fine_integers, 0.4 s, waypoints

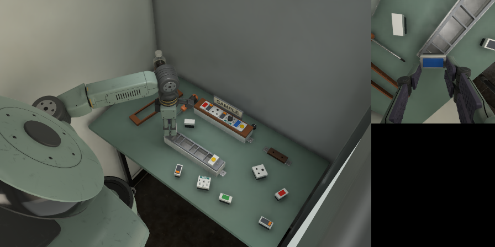R 628 176 104, 0 1 -100, -76 -65 0, 41. Base. Camera 94 -374 1130, 45 40 -80, 65 -76 -1
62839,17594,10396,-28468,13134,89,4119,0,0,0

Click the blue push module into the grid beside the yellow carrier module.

63745,7159,11240,-24877,19187,-19,3056,-1,7,1
